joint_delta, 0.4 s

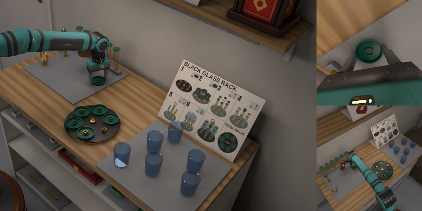R joints 21 18 90 0 72 -80, 773 -279 23, 0 0 -100, -85 52 0, 75. Base. Camera -449 -1083 1064, 73 27 -63, 43 -90 11

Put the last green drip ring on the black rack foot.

R513487498500516517497 B500500500
